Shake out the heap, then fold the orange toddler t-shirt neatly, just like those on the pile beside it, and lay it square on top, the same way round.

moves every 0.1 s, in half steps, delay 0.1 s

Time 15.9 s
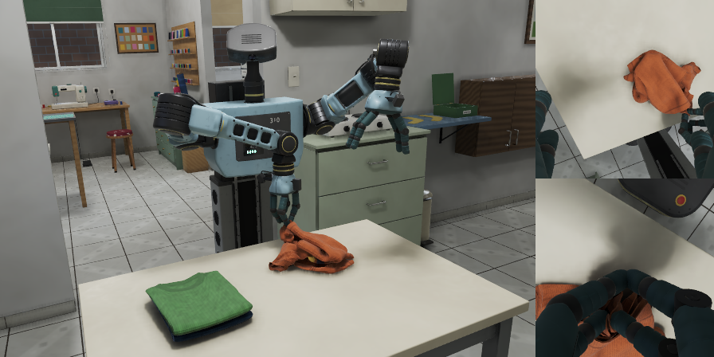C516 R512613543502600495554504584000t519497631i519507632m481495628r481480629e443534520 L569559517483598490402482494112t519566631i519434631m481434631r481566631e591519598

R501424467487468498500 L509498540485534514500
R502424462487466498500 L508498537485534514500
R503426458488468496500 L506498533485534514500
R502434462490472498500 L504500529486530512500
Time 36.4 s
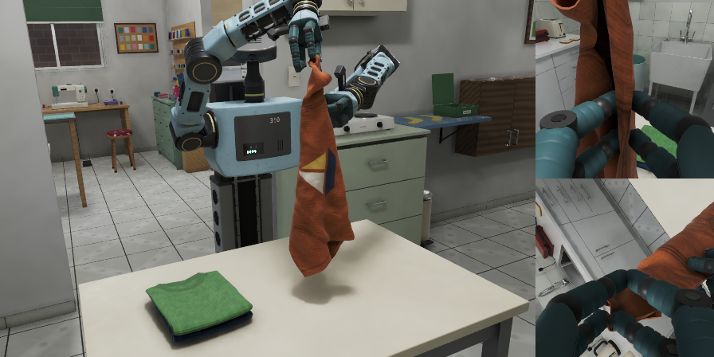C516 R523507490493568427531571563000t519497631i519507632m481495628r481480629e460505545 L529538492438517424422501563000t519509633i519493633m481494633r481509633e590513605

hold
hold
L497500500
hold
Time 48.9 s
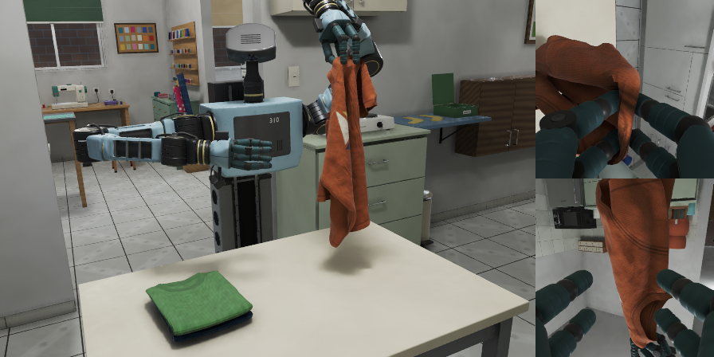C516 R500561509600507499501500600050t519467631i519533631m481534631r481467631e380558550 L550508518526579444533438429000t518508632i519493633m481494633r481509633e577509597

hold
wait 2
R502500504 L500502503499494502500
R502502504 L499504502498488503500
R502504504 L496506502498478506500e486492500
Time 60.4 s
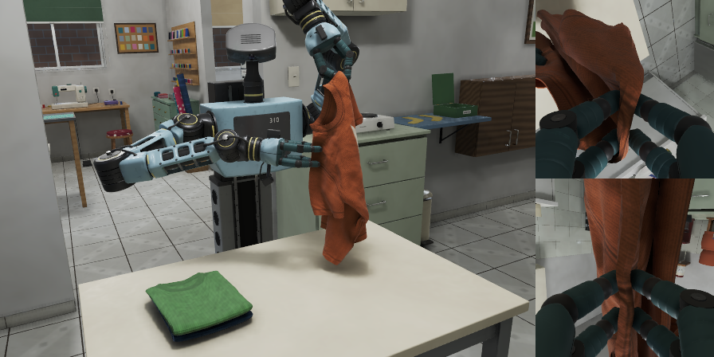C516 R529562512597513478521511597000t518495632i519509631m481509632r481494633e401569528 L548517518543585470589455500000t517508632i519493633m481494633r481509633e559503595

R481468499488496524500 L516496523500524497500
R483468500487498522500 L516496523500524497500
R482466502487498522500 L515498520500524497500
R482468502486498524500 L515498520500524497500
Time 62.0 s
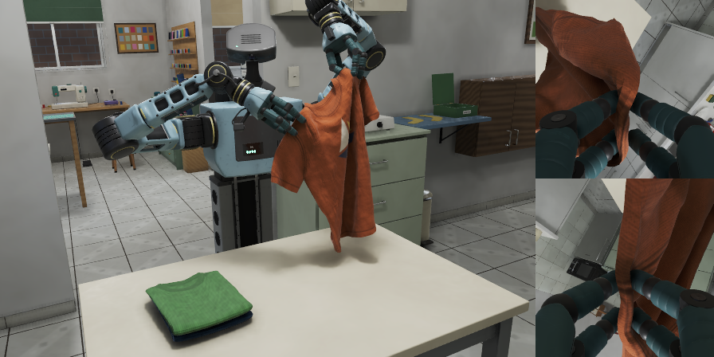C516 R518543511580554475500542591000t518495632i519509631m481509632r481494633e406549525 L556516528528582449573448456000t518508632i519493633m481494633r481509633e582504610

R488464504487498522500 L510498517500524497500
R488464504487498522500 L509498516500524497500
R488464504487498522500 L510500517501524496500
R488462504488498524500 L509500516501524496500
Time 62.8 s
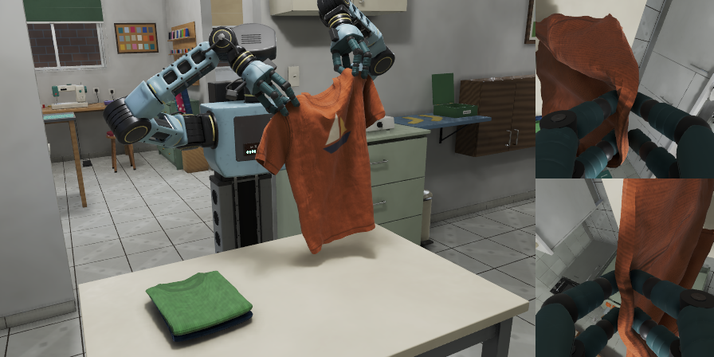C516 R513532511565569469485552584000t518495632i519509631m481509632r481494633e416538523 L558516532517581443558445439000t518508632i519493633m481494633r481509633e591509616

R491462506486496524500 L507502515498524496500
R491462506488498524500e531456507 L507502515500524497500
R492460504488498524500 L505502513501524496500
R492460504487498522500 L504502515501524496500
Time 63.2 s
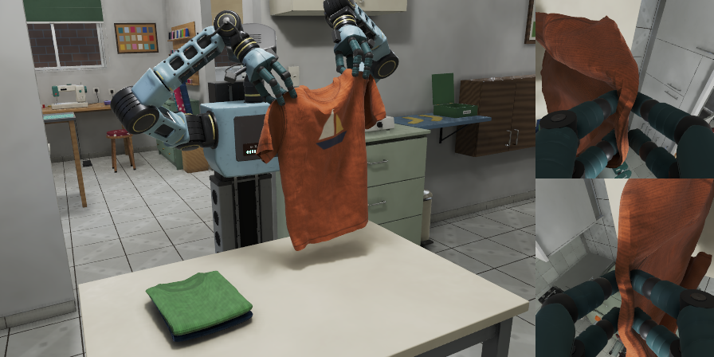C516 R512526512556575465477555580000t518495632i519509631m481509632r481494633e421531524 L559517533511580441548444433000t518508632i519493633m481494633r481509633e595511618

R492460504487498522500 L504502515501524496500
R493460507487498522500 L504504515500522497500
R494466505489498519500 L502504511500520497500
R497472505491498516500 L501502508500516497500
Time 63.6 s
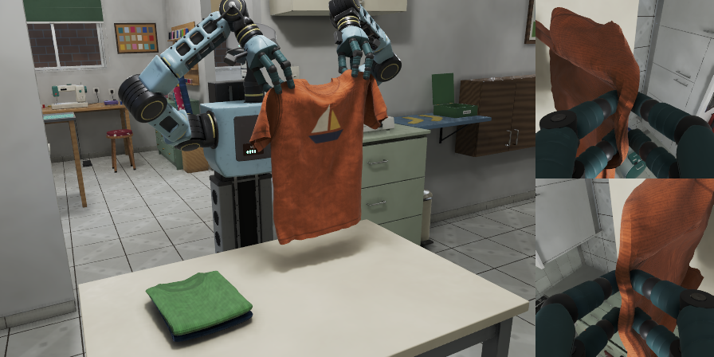C516 R511520512547579460469557576000t518495632i519509631m481509632r481494633e426525525 L560518535505580440538443427000t518508632i519493633m481494633r481509633e597514620

R498482503
R498490503497500505500
L498500503
hold
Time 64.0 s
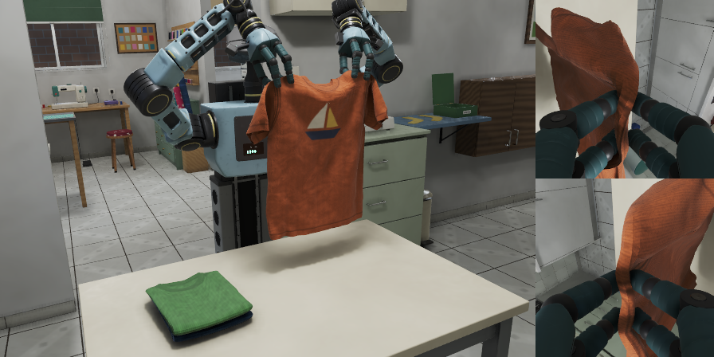C516 R511518512544580459466557575000t518495632i519509631m481509632r481494633e428522526 L560518536503580440534443426000t518508632i519493633m481494633r481509633e598515620

hold
hold
hold
R497500500
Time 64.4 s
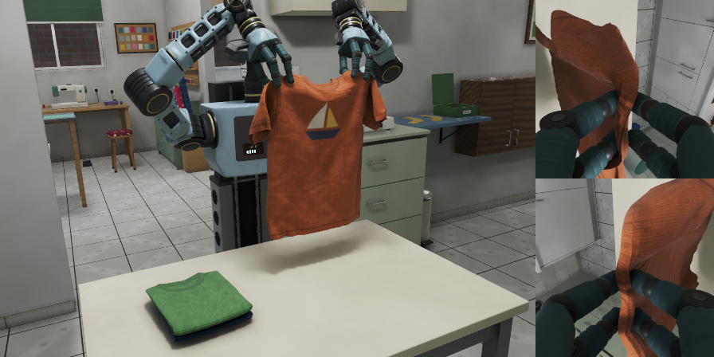C516 R511518512544580459466557575000t518495632i519509631m481509632r481494633e428522526 L560518536503580440534443426000t518508632i519493633m481494633r481509633e598515620

R496500499 L497498500
hold
L496498502
hold
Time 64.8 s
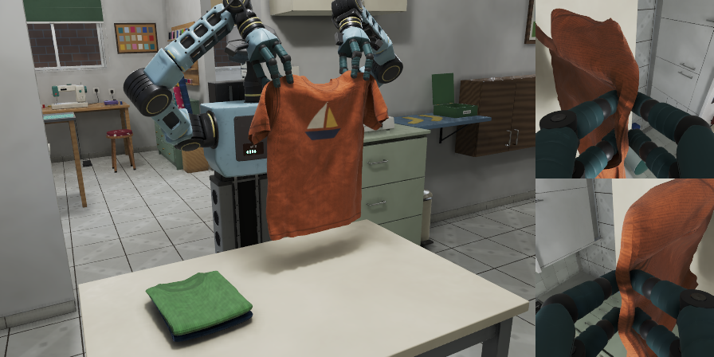C516 R510518512544580459466557575000t518495632i519509631m481509632r481494633e428523526 L560518536503580440534443426000t518508632i519493633m481494633r481509633e598514620

hold
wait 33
R493462517487500494500 L490462515487500494500
R489430529478500490500 L483430527476500488500
R490428532477500491500 L482428529476500488500
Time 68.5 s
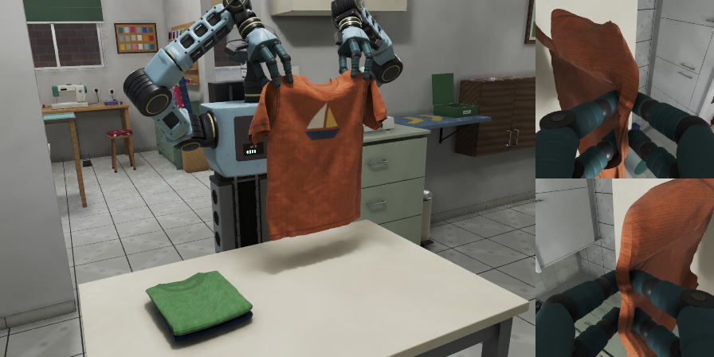C516 R510516512545578457467560573000t518495632i519509631m481509632r481494633e428521527 L560516536504578438534440427000t518508632i519493633m481494633r481509633e597513621

R493466520489500495500 L489466516489500495500
R510560482518500510500e503522485 L508562479519500508500
R522628452539500517500e506550467 L522628452538500519500
R512562472519500508500e500522486 L512562472519502508500
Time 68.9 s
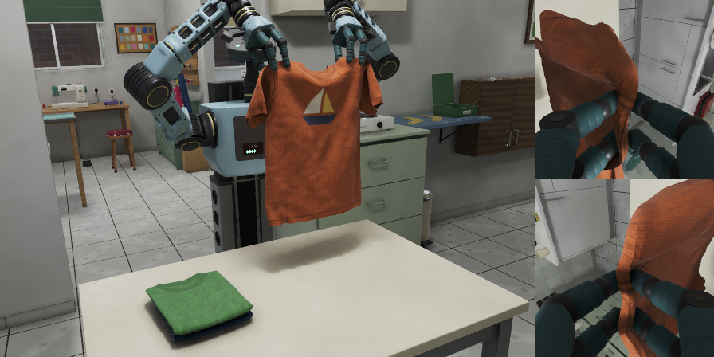C516 R510513515545577454467562571000t518495632i519509631m481509632r481494633e428522527 L558513538505576435533438429000t518508632i519493633m481494633r481509633e598514620

R493462510489500495500e494484513 L494462513489502495500
R493472517492500497500e497490508 L493472517492500497500
R498542503513500506500e504520488 L500544503514500508500
R500522500507500505500 L500522500508500503500
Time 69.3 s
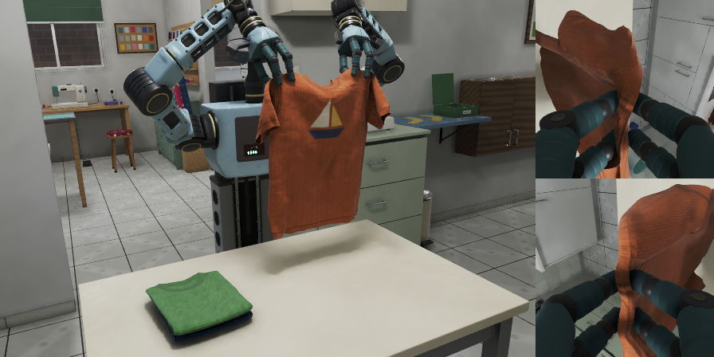C516 R510516513544578457466559573000t518495632i519509631m481509632r481494633e428522527 L559516537504578438534440427000t518508632i519493633m481494633r481509633e598515620

R497454505486500492500 L495454507486500492500
R500478500495500497500 L498478499493500495500
R505560489519500508500e504526483 L505560489519500508500
R510602478531500515500 L512602476531500515500
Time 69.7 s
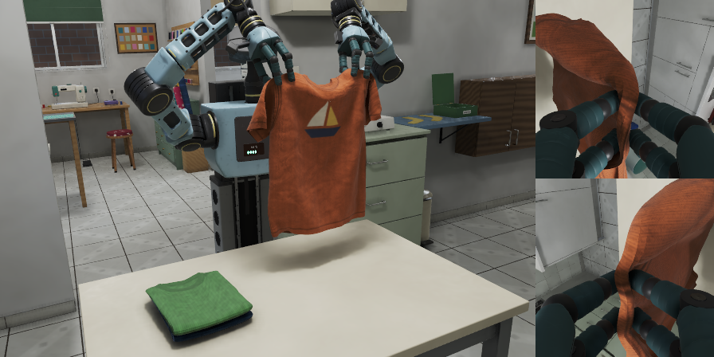C516 R511516512544579457466559573000t518495632i519509631m481509632r481494633e428523526 L559516535504578438534441427000t518508632i519493633m481494633r481509633e598515619

R512578472522500510500 L515576471522500510500
R501496496500500500500 L503496495500500500500
R486432524481500492500 L489432526481500492500
R481420538478500490500 L483420539478500490500e489476526
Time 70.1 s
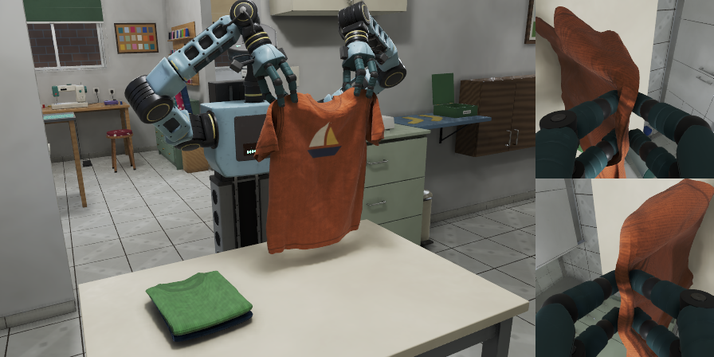C516 R512527508540585466464549579000t518495632i519509631m481509632r481494633e428525525 L561527531500585447536450421000t518508632i519492633m481494633r481509633e599517617

L487446530
R496480509
R502496494
hold
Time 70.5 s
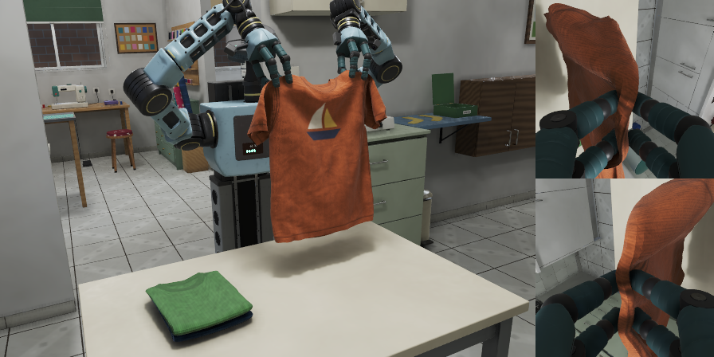C516 R510518513544580459466557575000t518495632i519509631m481509632r481494633e428523526 L559518536503580440534442426000t518508632i519493633m481494633r481509633e598515619

hold
L497496508
hold
hold
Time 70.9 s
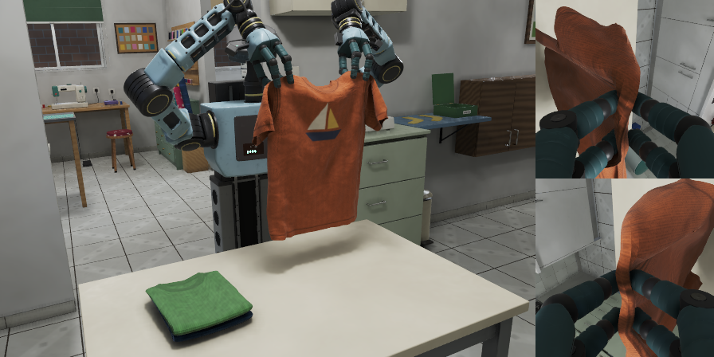C516 R510518512544580459466557575000t518495632i519509631m481509632r481494633e428522526 L559518536503580440534443426000t518508632i519493633m481494633r481509633e598514619

hold
hold
hold
hold
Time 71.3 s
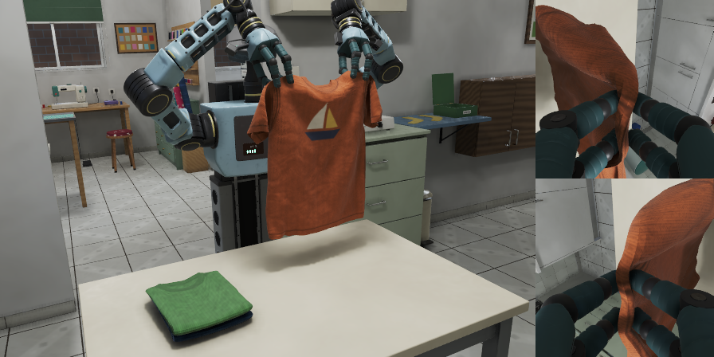C516 R510518512544580459466557575000t518495632i519509631m481509632r481494633e428522526 L560518535503580440534443426000t518508632i519493633m481494633r481509633e598515619

hold
hold
hold
hold
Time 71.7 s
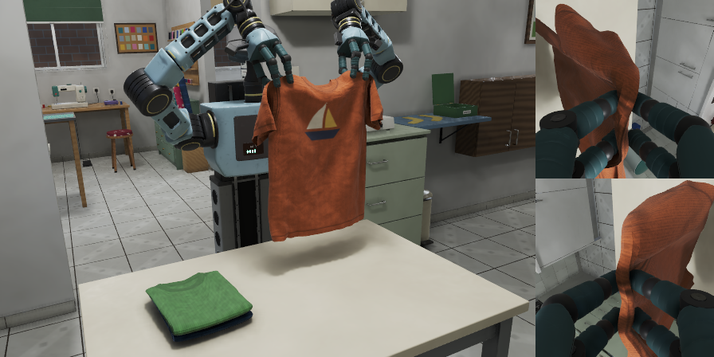C516 R510518512544580459466557575000t518495632i519509631m481509632r481494633e428522526 L560518535503580440534443426000t518508632i519493633m481494633r481509633e598515619

hold
hold
hold
hold
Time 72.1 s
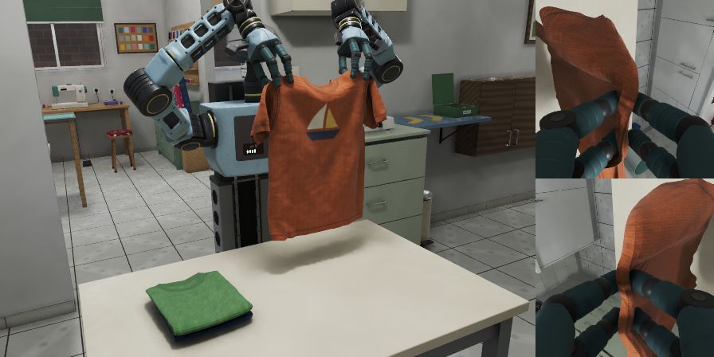C516 R510518512544580459466557575000t518495632i519509631m481509632r481494633e428522526 L560518535503580440534443426000t518508632i519493633m481494633r481509633e598515619

hold
hold
hold
hold
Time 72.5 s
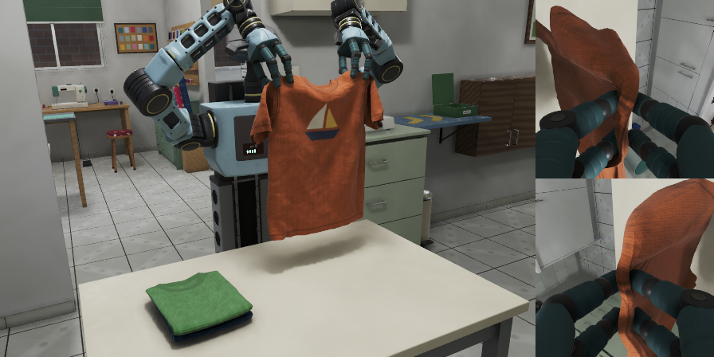C516 R510518512544580459466557575000t518495632i519509631m481509632r481494633e428522526 L560518535503580440534443426000t518508632i519493633m481494633r481509633e598515619

hold
hold
hold
hold
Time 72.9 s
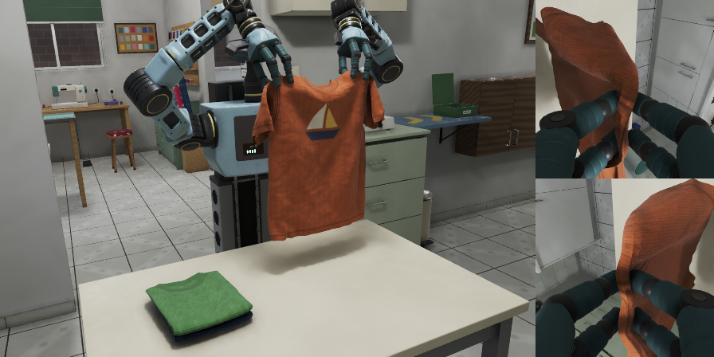C516 R510518512544580459466557575000t518495632i519509631m481509632r481494633e428522526 L560518535503580440534443426000t518508632i519493633m481494633r481509633e598515619

hold
hold
hold
hold
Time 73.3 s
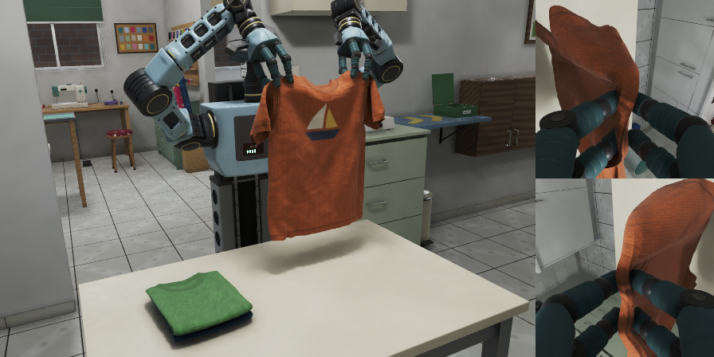C516 R510518512544580459466557575000t518495632i519509631m481509632r481494633e428522526 L560518535503580440534443426000t518508632i519493633m481494633r481509633e598515619

hold
hold
hold
hold
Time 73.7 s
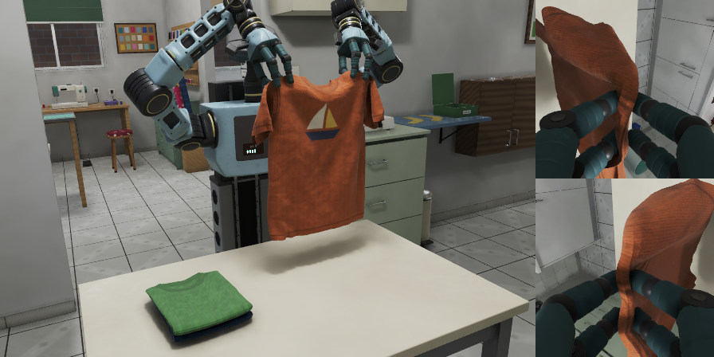C516 R510518512544580459466557575000t518495632i519509631m481509632r481494633e428522526 L560518535503580440534443426000t518508632i519493633m481494633r481509633e598515619

hold
hold
R491500516502500501500 L491498516502500501500
R484500533505500503500e493492507 L484500533505500503500
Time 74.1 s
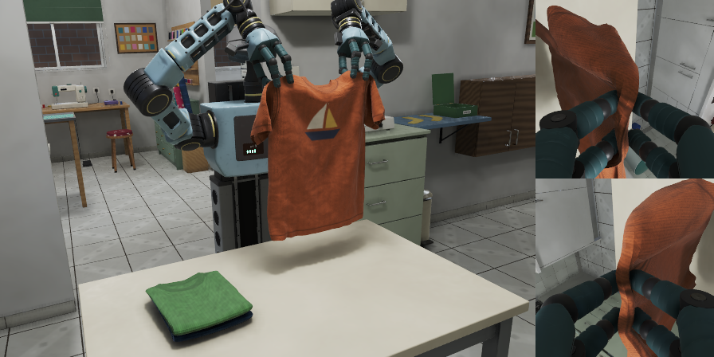C516 R510518512544580459466557575000t518495632i519509631m481509632r481494633e428522526 L559518536503580440534443426000t518508632i519493633m481494633r481509633e598515619

R472500558511500505500e480482518 L472500558511500505500
R462502576516500509500e475478522 L463502577517500507500
R457504587520500509500e472478522 L458504588520500509500
R453508589522500510500e470476525 L456508591523500509500
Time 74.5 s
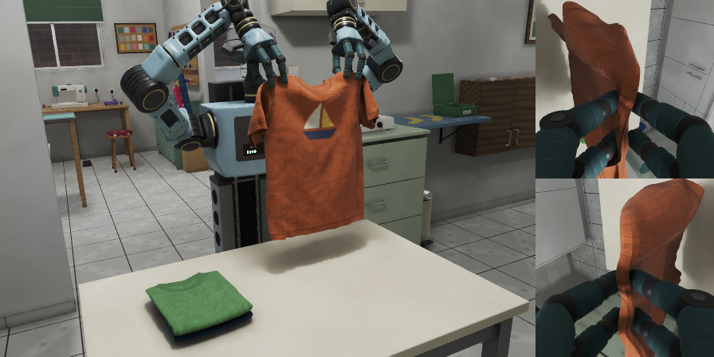C516 R505518522541584464464551579000t518495632i519509631m481509632r481494633e424520529 L555518546500584445537449422000t518508632i519492633m481494633r481509633e598514622

R455510588522498510500e472480522 L457512590522502510500
R457512587522498510500e477486518 L458514588523502509500
R457516587524500512500 L459516586522502510500
R457518587524500512500 L458518588525500510500
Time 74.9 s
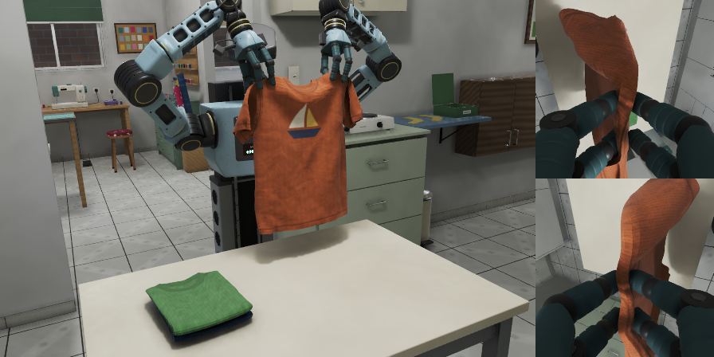C516 R499520536537590474462539584000t518495632i519509631m481509632r481494633e420517532 L548520560495589455538460417000t518508632i519492633m481494633r481509633e599514626

R455526588524500512500 L457526590524500512500
R455532593524500512500e479502505 L456534594525500510500
R456544591524500512500e478506504 L456544591525500510500
R458552585524500512500e476510503 L461552585525500510500
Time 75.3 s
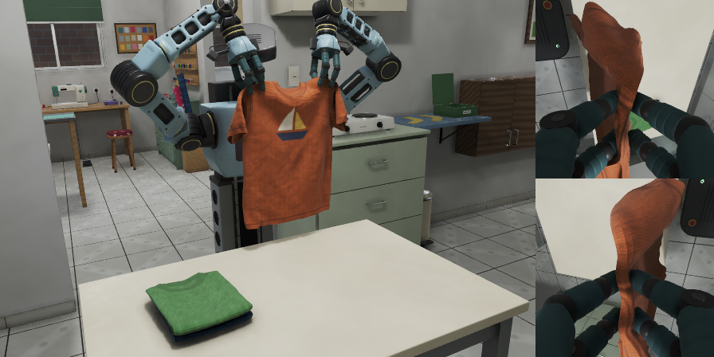C516 R492525550531594485460527588000t518495632i519509631m481509632r481494633e417517533 L541525574491594466540473413000t518507632i519492633m481494633r481509633e600514629

R466560566524500512500e479520495 L469560566524500512500
R478566546522498510500e480526491 L478566546522502510500
R487574525519498508500 L487576525517502507500
R494582513 L492582514513502506500e521528512
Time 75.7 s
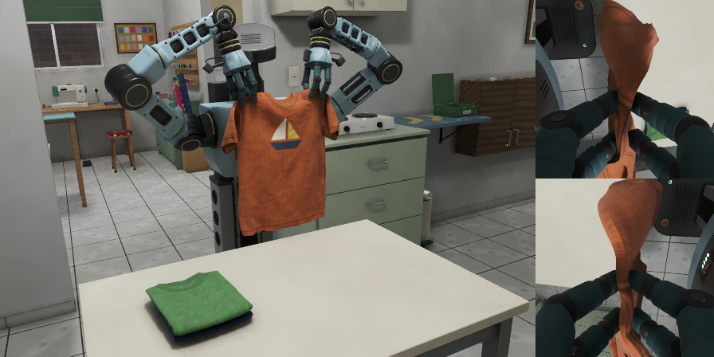C516 R488536559526596496459515590000t518495632i519509631m481508632r481496632e414521532 L537536583486596477541485410000t518507632i519492633m481494633r481509633e602518631

R494592508509500504500 L496592509509500504500
R495596507507500505500 L497596508508500503500
R498588506505500503500 L497590505506500502500
R498574503 L498574503
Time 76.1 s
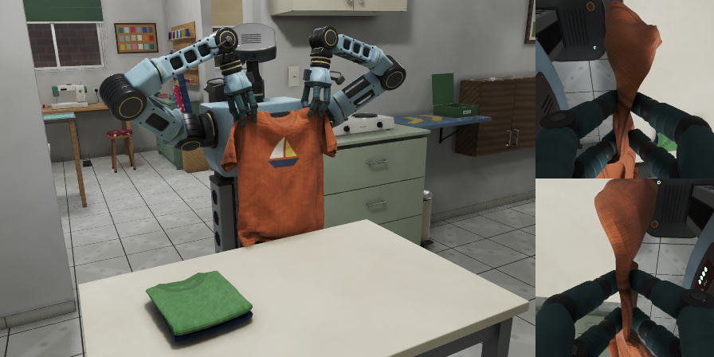C516 R487550560524597501458510590000t518495632i519509631m481508632r481496632e410527530 L537551584484597481541490410000t518507632i519492633m481494633r481509633e606523633

R499548502502500501500 L499546502503500502500
L499524502502500501500
hold
hold
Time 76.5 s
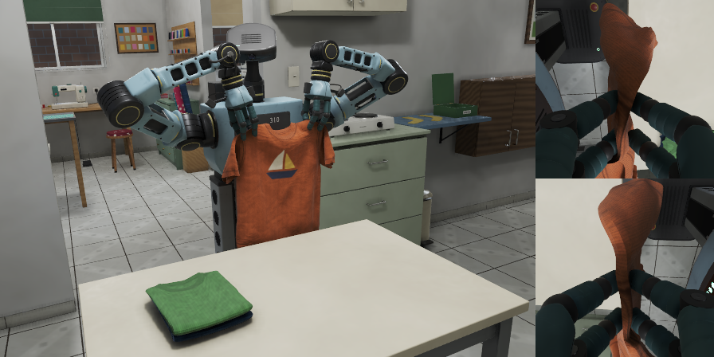C516 R487557560524597501458509591000t518495632i519509631m481508632r481496632e409530529 L537557584483597483542491409000t518507632i519492633m481494633r481509633e607525633

hold
hold
B503500500
B514500500
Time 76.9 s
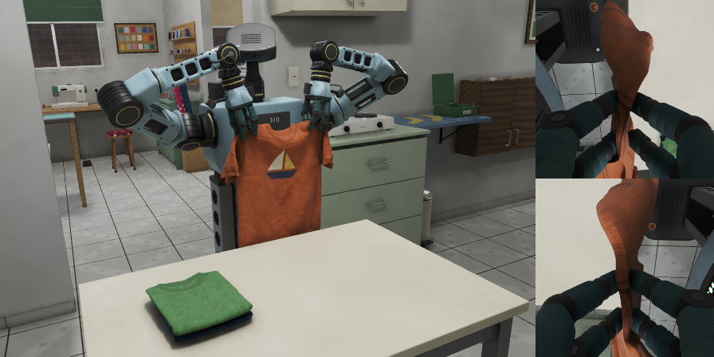C516 R487556560524597501458509591000t518495632i519509631m481508632r481496632e409530529 L537557584483597483542491409000t518507632i519492633m481494633r481509633e607525633

B528500500
B538500500
B539500500
B532500500
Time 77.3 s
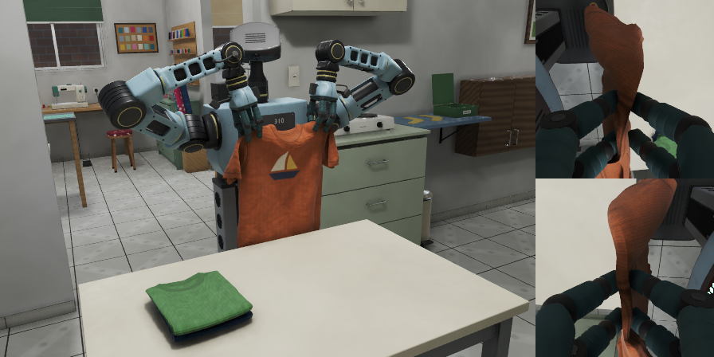C516 R493557547524597501459509591000t518495632i519509631m481508632r481496632e415530517 L543557571483597483542491409000t518507632i519492633m481494633r481509633e613525621

L497498508 B517500500
hold
hold
R496498509500500500500
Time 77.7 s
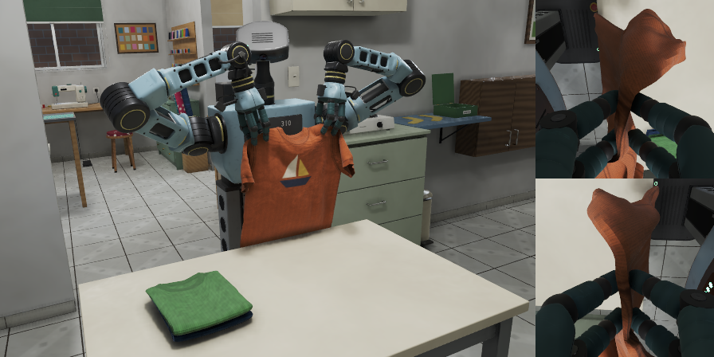C516 R494556545524597501458509590000t518495632i519509631m481508632r481496632e417529513 L544556568483597482542491410000t518507632i519492633m481494633r481509633e615525617

hold
hold
hold
hold
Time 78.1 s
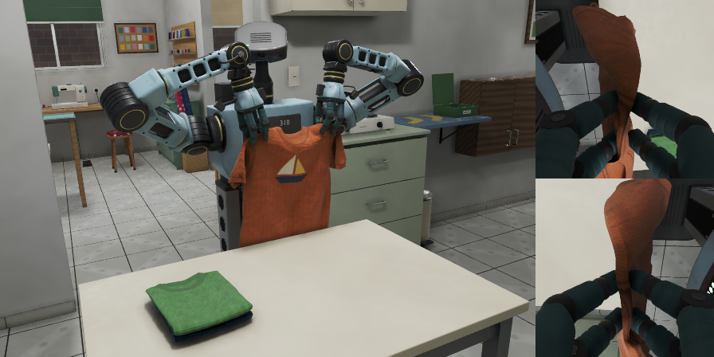C516 R495557543523597502458508591000t518495632i519509631m481508632r481496632e417530513 L544557567483597483542491409000t518507632i519492633m481494633r481509633e615525617

hold
R501512498 L501510498
R506526487 L506526487
R511546474499502502500 L511546474501498498500
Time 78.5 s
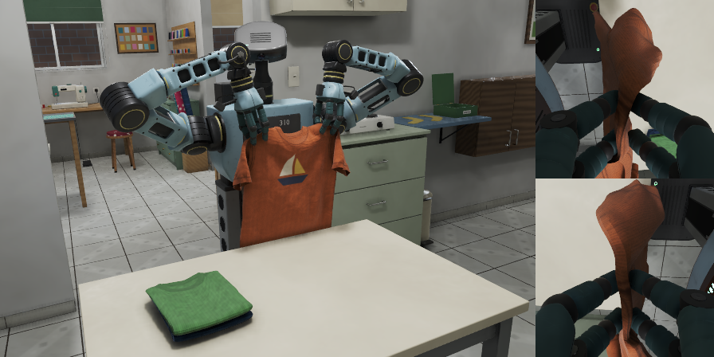C516 R495558543524597502459509591000t518495632i519509631m481508632r481496632e417530512 L544558567483597483542491409000t518507632i519492633m481494633r481509633e615526617

R514560466 L514560466
R517570461499502502500 L517570461
R519572459499502502500 L519572459500498497500
R520572458e501530488 L521572456500498497500
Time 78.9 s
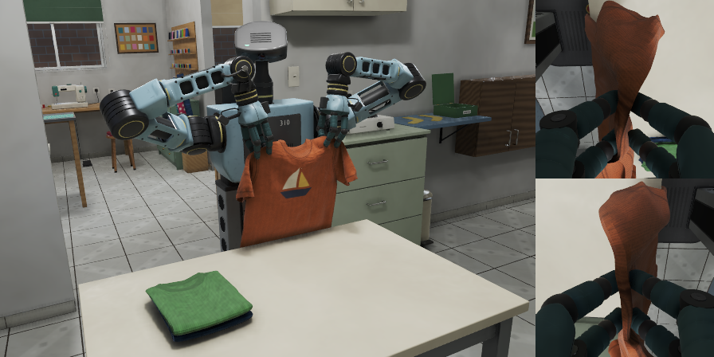C516 R498568537523597501459508591000t518495632i519509631m481508632r481496632e417536510 L547568561484597483542491410000t518507632i519492633m481494633r481509633e617529614

R521570456497502500500e502528490 L521572456
R522570452497502500500e502528490 L522570452500498497500
R522568452497502500500 L522568452
R521566449496502502500 L523566450500496497500
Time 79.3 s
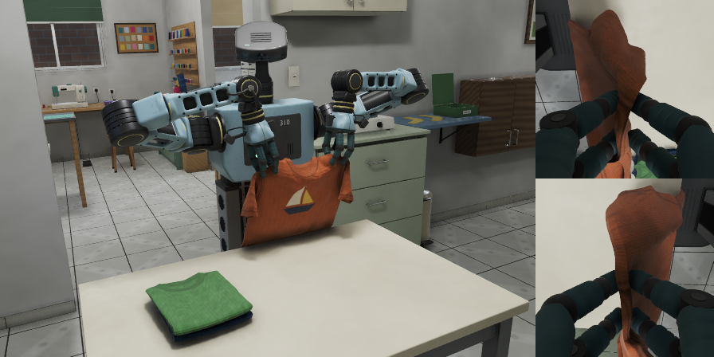C516 R501579530522598501460508591000t518495632i519509631m481508632r481496632e417540508 L551580553485598484543491410000t518507632i519492633m481494633r481509633e618533610

R524564448 L524564448
R525562447498504503500 L525562449501496496500
R525560447 L525560447501496496500e497510466
R526558445498506503500 L527558443502494497500
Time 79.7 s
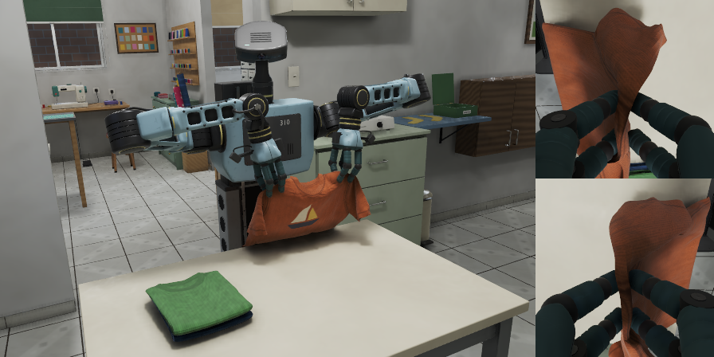C516 R505590521520598500461508592000t518495632i519509631m481508632r481496632e420545506 L554590545487598484545492411000t518507632i519492633m481494633r481509633e618536605

R526556442499506504500 L527556441502494497500
R528556439498508506500e532514486 L528554439503494495500
R529554437498508506500 L529554437503494495500
R530552436498508506500 L530552436503494495500
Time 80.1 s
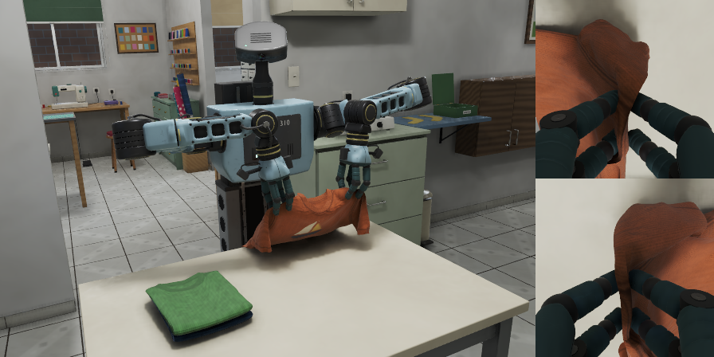C516 R509599512517599499464507593000t518495632i519509631m481508632r481496632e424548504 L559599535489598486547493412000t518507632i519492633m481494633r481509633e617537598

R530550436498506506500 L531550434503492495500
R531548434498506506500 L530550433503492495500
R532548432498506506500 L530548433503492495500
R532548432498508506500 L530548433503492495500
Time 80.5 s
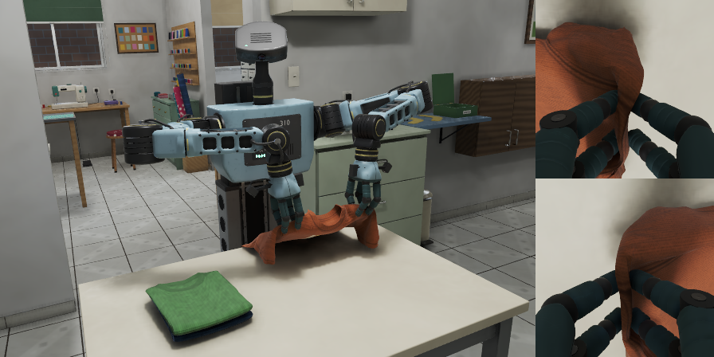C516 R514607501513599499467506594000t518495632i519509631m481508632r481496632e430551501 L564607524492599489550494414000t518507632i519492633m481494633r481509633e615540590

R531546434500508507500 L531546431503492495500e476514444
R531546434500508507500 L531546431506492495500e472514442
R532544432501508508500 L531544431508492496500
R532544432501510508500 L531544431508492496500
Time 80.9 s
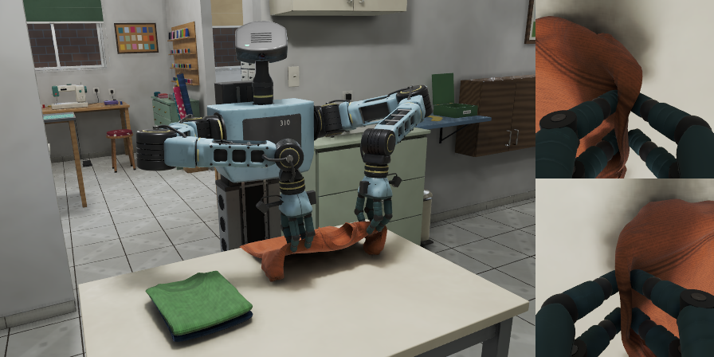C516 R519615490509600499471504596000t518495631i519509631m481508632r481496632e439554500 L569615513495600492554496416000t518507632i519492633m481494633r481509633e611543581

R531542434501510508500 L530542433508492496500
R527536443501508508500 L527536441508492496500
R522526454501506506500 L520526453
R514516473 L512514472
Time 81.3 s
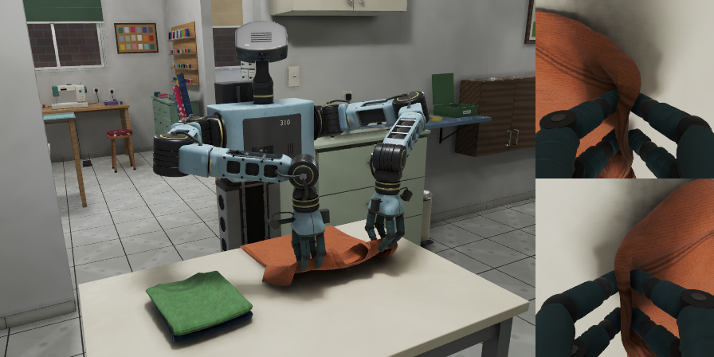C516 R524621480504600501475500597000t518495631i519509631m481508632r481496632e448557499 L573621504497600497557500418000t518507632i519492633m481494633r481509633e606547573

L505506486501498498500
hold
hold
hold
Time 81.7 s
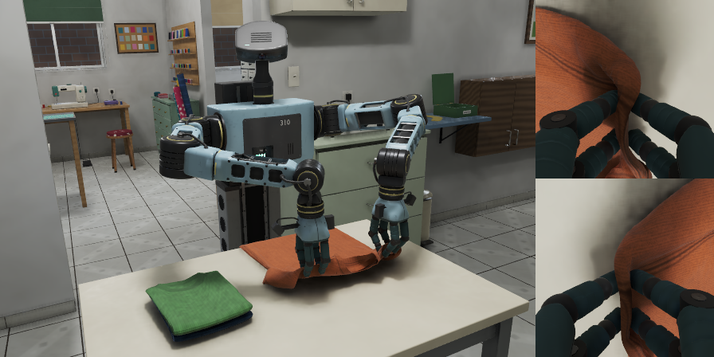C516 R525622478504600500476501597000t518495631i519509631m481508632r481496632e449558499 L574622502497600498558500418000t518507632i519492633m481494633r481509633e604547571

hold
hold
hold
hold
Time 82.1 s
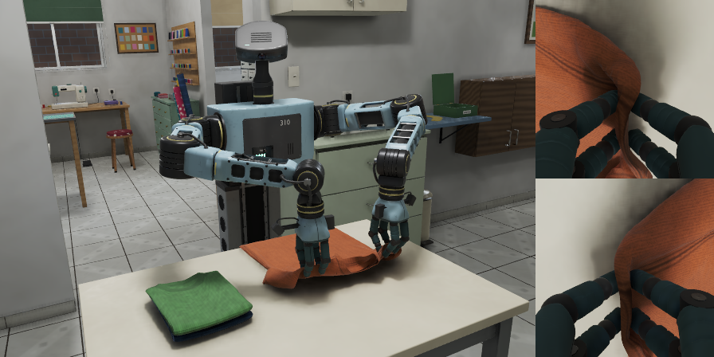C516 R525622478504600500476501597000t518495631i519509631m481508632r481496632e449558499 L574622502497600498558500418000t518507632i519492633m481494633r481509632e604547571

hold
hold
hold
hold
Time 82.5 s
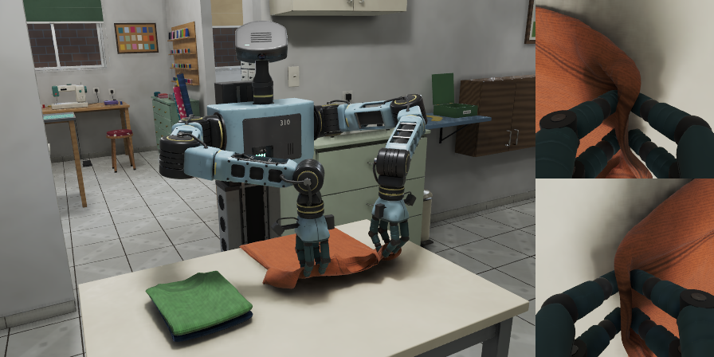C516 R525622478504600500476501597000t518495631i519509631m481508632r481496632e449558499 L574622502497600498558500418000t518507632i519492633m481494633r481509632e604547571

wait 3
R502502497499502502500 L501502498500498500500
R504506491 L504508491
R507514483499504504500e526502501 L509514484501496498500
R509520477499506504500e532504503 L512520476502496497500
R512524472499506504500 L513524475503496495500
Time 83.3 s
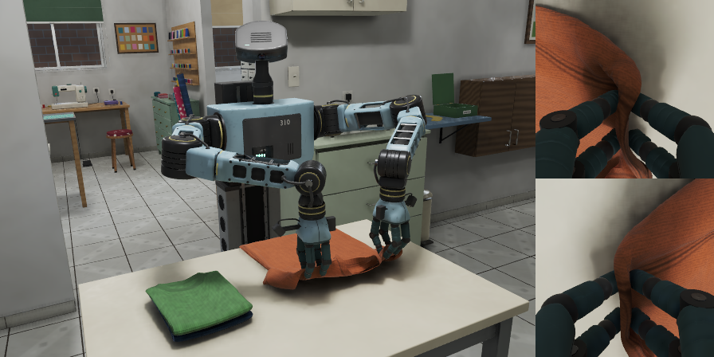C516 R525623477502600500477500597000t518495631i519509631m481508632r481496632e452558499 L575623500498600498559500419000t518507632i519492633m481494633r481509632e603549569

R511524471498504503500 L514526473502496494500
R512526472498502503500 L514526473501496496500
R509526472499502502500 L513526475
R509524477 L512522479
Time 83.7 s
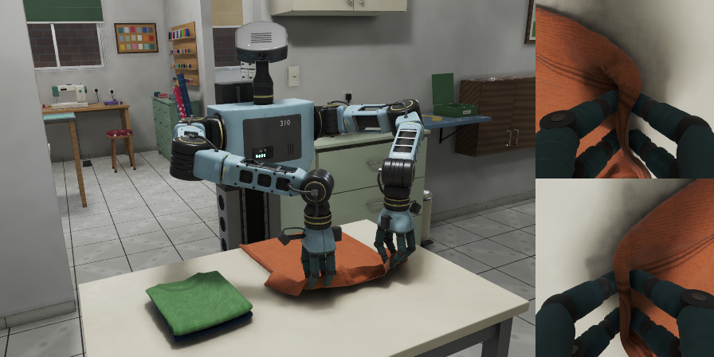C516 R527627472500600500479500598000t518495631i519509631m481508632r481496632e458560500 L577628495500600500561500421000t518507632i519492633m481494633r481509632e599552566

R507518483 L509518484
R504510491 L506510492
L502504497
hold
